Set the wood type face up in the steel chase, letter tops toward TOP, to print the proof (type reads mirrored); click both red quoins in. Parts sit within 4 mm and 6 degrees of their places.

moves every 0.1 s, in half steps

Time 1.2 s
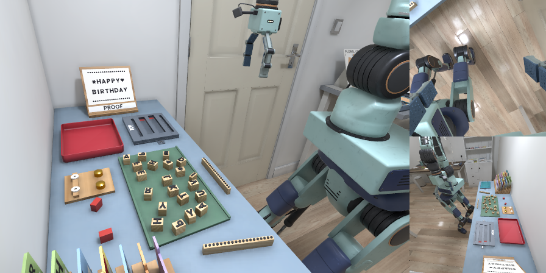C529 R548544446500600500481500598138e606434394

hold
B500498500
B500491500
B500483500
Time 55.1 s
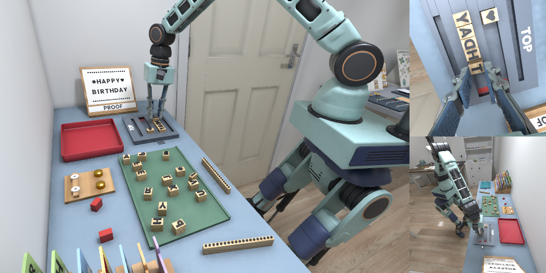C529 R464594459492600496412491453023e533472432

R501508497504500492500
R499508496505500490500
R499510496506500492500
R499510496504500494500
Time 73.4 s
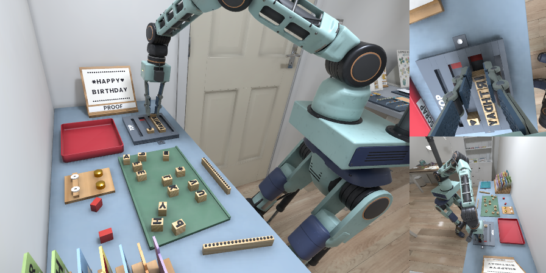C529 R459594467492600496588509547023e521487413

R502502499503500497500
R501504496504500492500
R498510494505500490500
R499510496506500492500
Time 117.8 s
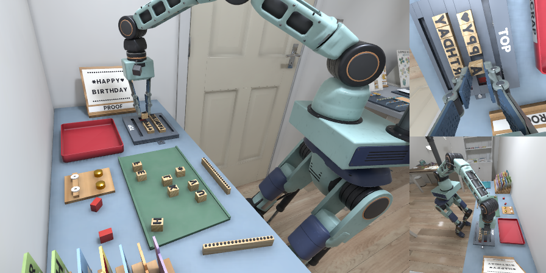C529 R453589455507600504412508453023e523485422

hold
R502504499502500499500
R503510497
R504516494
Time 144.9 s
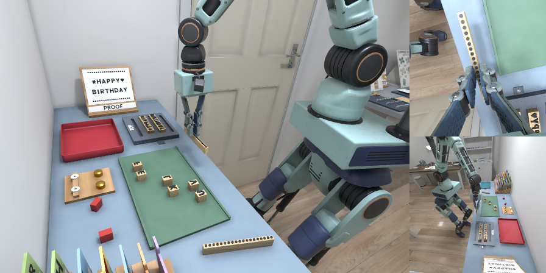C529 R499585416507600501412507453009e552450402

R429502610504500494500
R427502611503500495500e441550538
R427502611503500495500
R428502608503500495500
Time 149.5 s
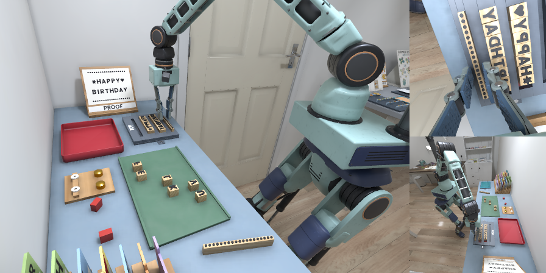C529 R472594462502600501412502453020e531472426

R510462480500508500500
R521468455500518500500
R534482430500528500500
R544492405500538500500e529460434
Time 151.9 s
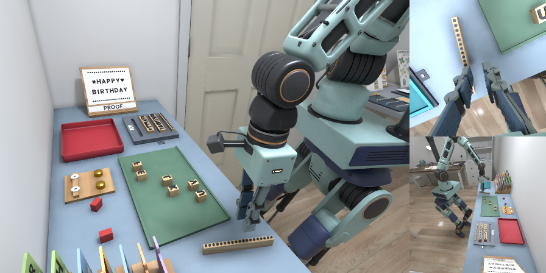C529 R532591332500600501475499597020e587456352

R510514478497510499500
R504508492498504501500
R501502497
hold
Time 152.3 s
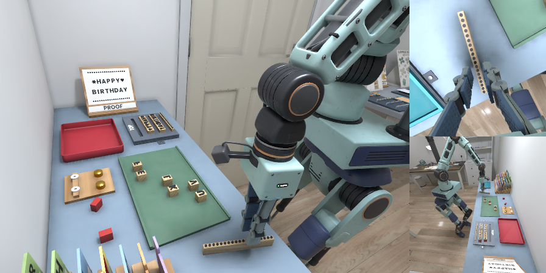C529 R533593329500600500479500598020e587457350

hold
hold
hold
R497504499
R495510497
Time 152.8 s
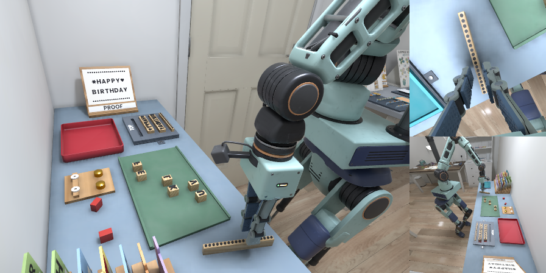C529 R533593329500600500479500598020e587457350

R495516497
R498518501
R501518502
R500514500
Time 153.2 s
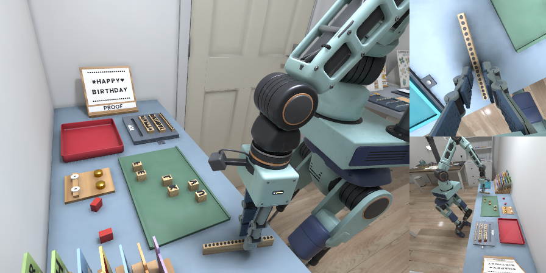C529 R532597329500600500479500598020e585460348

R500506500
hold
hold
hold
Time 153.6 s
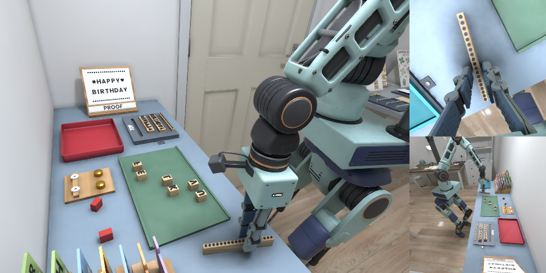C529 R532598329500600500479500598020e585460348

R500500500502500499480
hold
R500500500500500500500
hold
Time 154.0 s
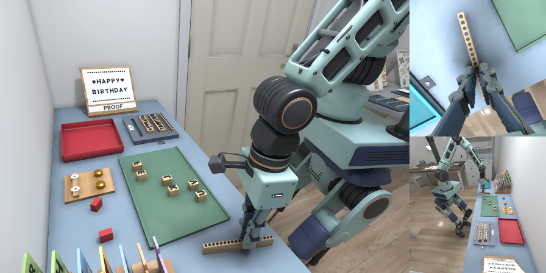C529 R532598329500600500479500598009e585460348

hold
hold
hold
hold
R500496500
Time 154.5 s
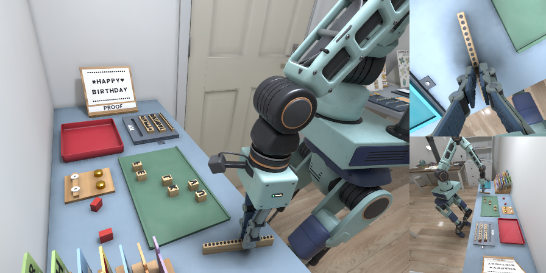C529 R532598329500600500479500598009e585460348

R500490500
R500476500
R498458501
R492448509500502500500
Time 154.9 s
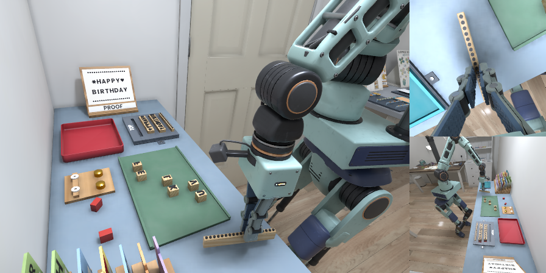C529 R532592329500600500479500598009e587457351

R482452521502508499500e513480521
R468468542502514499500e498490513
R449484568504522501500
R432496588504530501500
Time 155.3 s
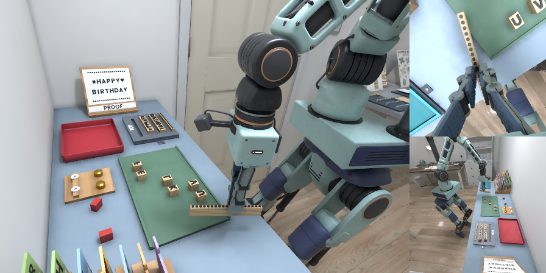C529 R523585341500600502493498600009e586454354

R426500594504532501500
R421500600505534503500
R423500599507534502500e446520503
R422500602506534500500e441526500
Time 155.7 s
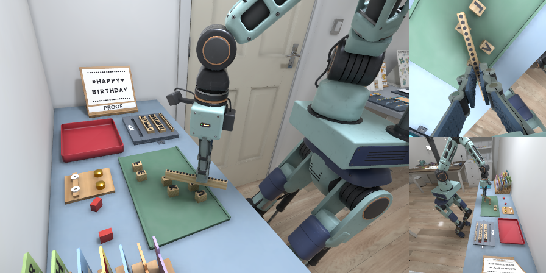C529 R506585363501600505519494598009e574457356

R421500600504532501500e436528504
R423502599505532503500
R422502602507534502500
R424500601506534500500
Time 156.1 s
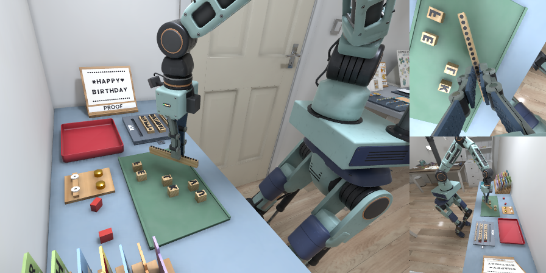C529 R490585385503600509543491590009e559464358

R424500601504534501500
R424502601504532501500e423548530
R421502600504532499500e421556535
R421502600504534499500e423558547
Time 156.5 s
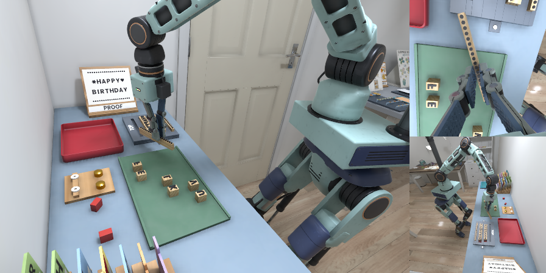C529 R473585408508599511564487575009e541475366

R424500601504534501500e426558556
R425500598504532501500
R423500599504532499500
R429508591504530499500
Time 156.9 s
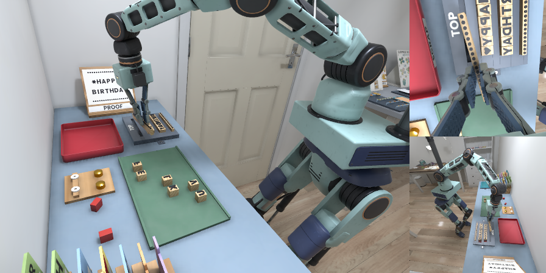C529 R459585427512599512579483559009e525489381

R440514579503526501500
R459516554501518502500
R478512528501510502500
R489508510
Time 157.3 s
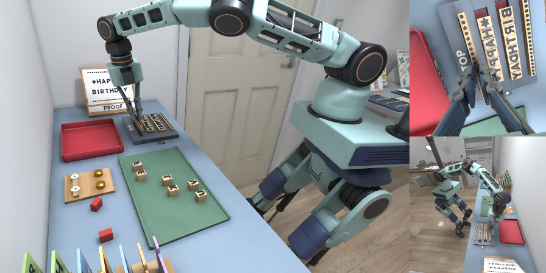C529 R449588440514598511587482546009e517500396

hold
hold
R500500500500500500500
hold
hold
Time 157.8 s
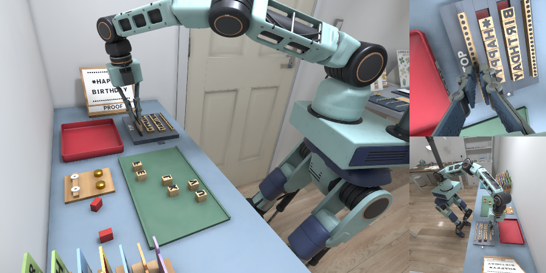C529 R449588440514598511587482546009e517501396

R500504500502502499500
R500510500
R500516500502500499500
R500518500
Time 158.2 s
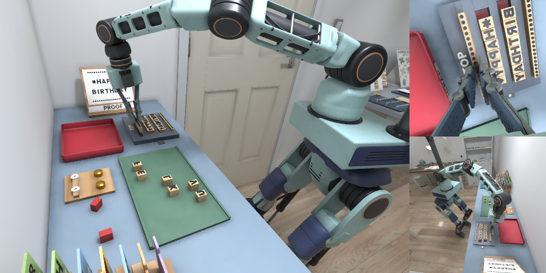C529 R449590440514598512587482545009e516502396

R500516500
R500512500
R499508498
hold
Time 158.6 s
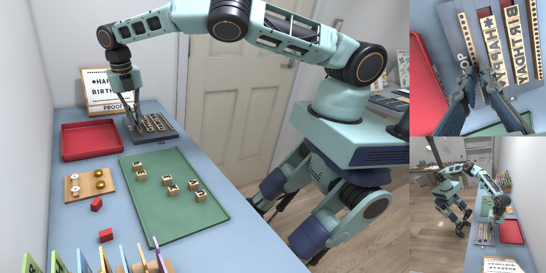C529 R449593440514598513587481545009e516503396

R501502496
R501502496498500501500
R501502497494500506500
R503502501492500513500
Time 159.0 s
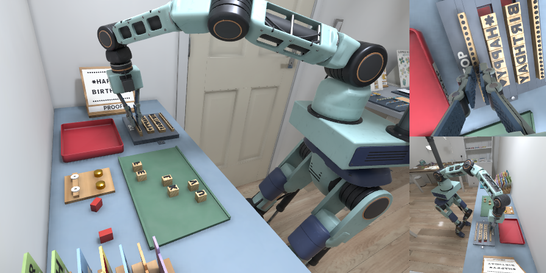C529 R449593440514598512587482546009e517502395

R505502503493500517500e511466482
R504502501492500515500
R504502501493500511500
R503504503494500506500
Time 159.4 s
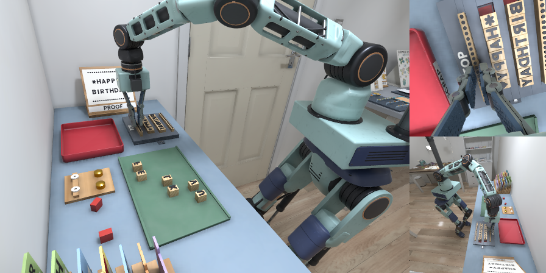C529 R450594440501600505588497547009e519495393

R501504502495500504500
R501504502496500499500
R501504502
R501506502
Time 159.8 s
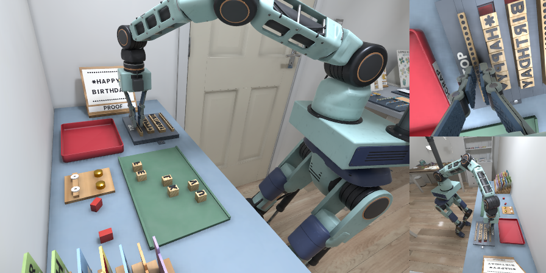C529 R450595441500600502588499547009e519494394

R500506500
R500508500497502499500
hold
hold
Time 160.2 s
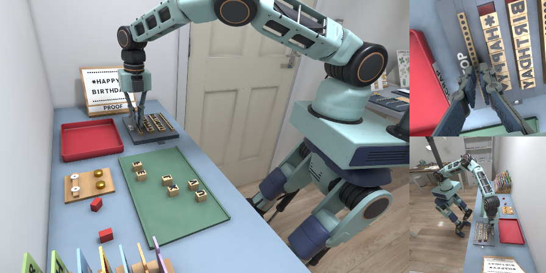C529 R450595441500600502588499547009e519494394

hold
R501506502497500499511
hold
hold
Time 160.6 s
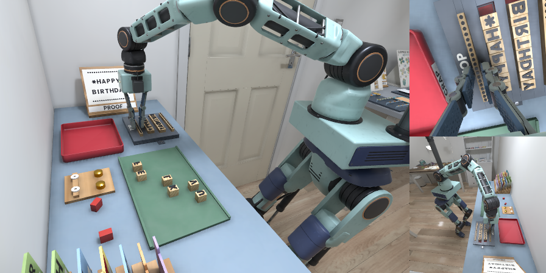C529 R450596441500600502588499547020e519495395

hold
R500496500
R500490500
R499478496
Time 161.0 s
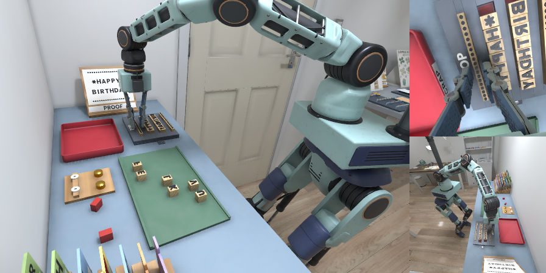C529 R450595441500600501588499547020e519494395

R500466487500496500500
R501464464500490500500
R501474432500482500500
R500488405499474498500
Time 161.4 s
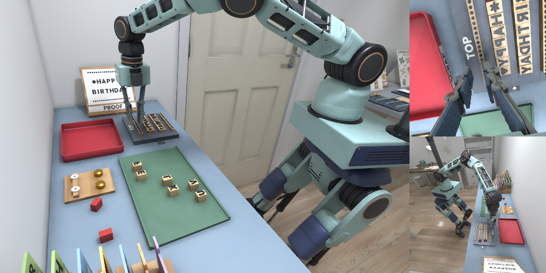C529 R450588433500600501585500553020e522489391

R502496386499468498500e524490437
R502500377500466500500
R503500370500466500500
R502500373500466500500
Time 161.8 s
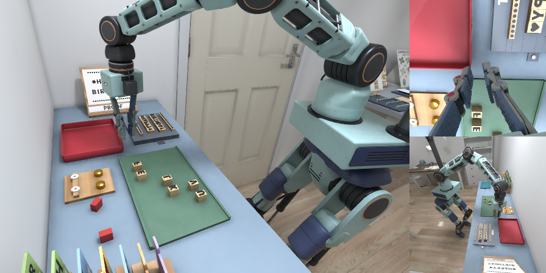C529 R450588406500600501569499573020e527487377

R503500375499466498500
R502500373497466499500e522508451
R502500371498466501500
R503502375500466500500
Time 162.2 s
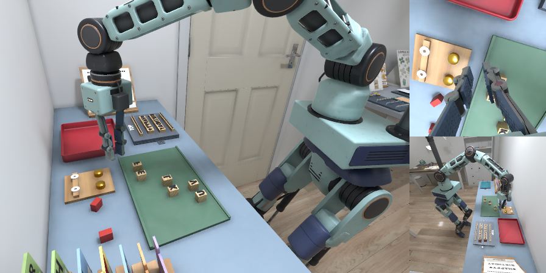C529 R450588382500600501551499586020e532488366

R502504373498464501500
R502512384497468499500
R501522403497474499500
R501528428498482501500
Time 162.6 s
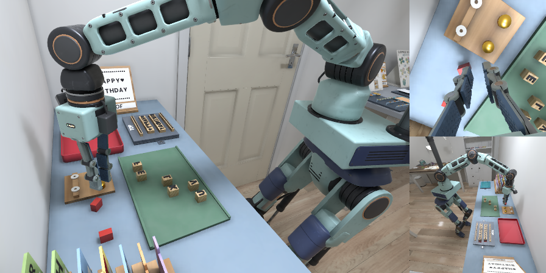C529 R450590353501600500526499597020e533494360

R501522460498490501500
R501512483498494501500
hold
hold
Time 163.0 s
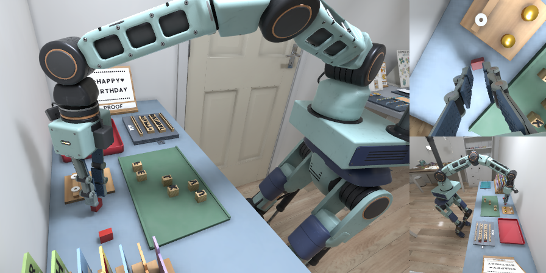C529 R451594348500600500520500598020e533497359

hold
R500500500500500500510
hold
hold
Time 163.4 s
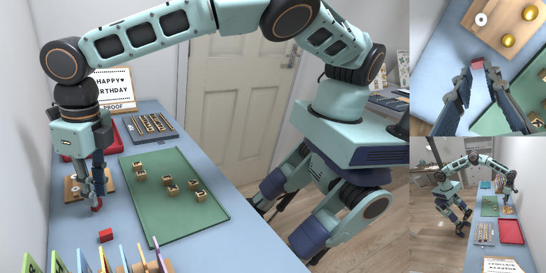C529 R451593348500600500520500598028e533497359

hold
R501502502
R501506504
R501510504
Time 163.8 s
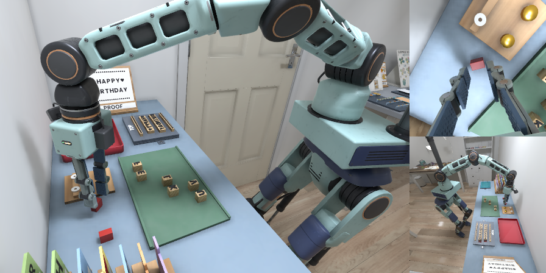C529 R451594348500600500520500598030e533497359

R501514502
R500516500e502512493
R500514500
R499510498
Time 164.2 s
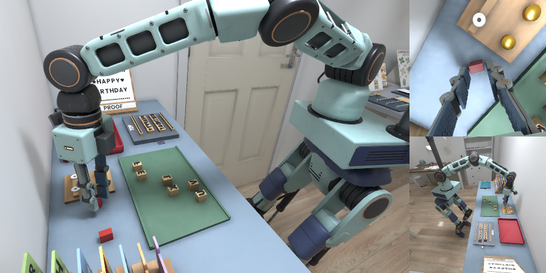C529 R451597348500600500520500598030e533499358

hold
hold
hold
R502500499500500500483
hold
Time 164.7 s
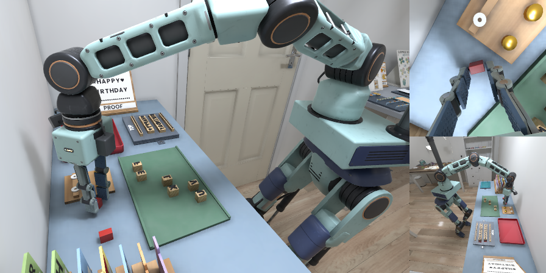C529 R451598348500600500520500598027e533499358

R500498500
hold
hold
hold
